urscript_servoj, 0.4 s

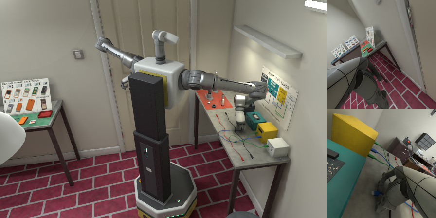R joints 46 73 -84 90 -98 89 4, 371 -482 801, -2 -3 -100, -90 -43 3, 0, tips 18 39 120, 28 60 121, 7 49 67, -11 47 61. L joints 79 107 -117 142 -116 93 1, 204 498 982, 4 9 -100, 58 -81 -5, 15, tips 16 -29 122, 18 -73 124, 7 -47 80, -11 -43 71. Torso joints 790. Base. Camera -1066 -830 1894, 68 50 -53, 57 -82 -5
servoj([0.8065, 1.2713, -1.4662, 1.5680, -1.7031, 1.5557, 0.0768]) # right
rq_move(255) # right
set_thumb([0.018, 0.039, 0.120]) # right
set_index([0.028, 0.060, 0.121]) # right
set_middle([0.007, 0.049, 0.067]) # right
set_ring([-0.011, 0.047, 0.061]) # right
servoj([1.3709, 1.8748, -2.0336, 2.4760, -2.0185, 1.6301, 0.0162]) # left
rq_move(218) # left
set_thumb([0.016, -0.029, 0.122]) # left
set_index([0.018, -0.073, 0.124]) # left
set_middle([0.007, -0.047, 0.080]) # left
set_ring([-0.011, -0.043, 0.071]) # left
set_torso([0.790])
set_base([0.000, 0.000, 0.0000])

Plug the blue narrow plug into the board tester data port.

servoj([0.8119, 1.2812, -1.4646, 1.5792, -1.6998, 1.5638, 0.0767]) # right
set_thumb([0.023, 0.057, 0.113]) # right
set_index([0.023, 0.046, 0.114]) # right
set_ring([-0.011, 0.047, 0.060]) # right
set_thumb([0.016, -0.029, 0.123]) # left
set_index([0.018, -0.074, 0.123]) # left
set_ring([-0.011, -0.044, 0.071]) # left
set_base([0.000, 0.000, 0.0001])
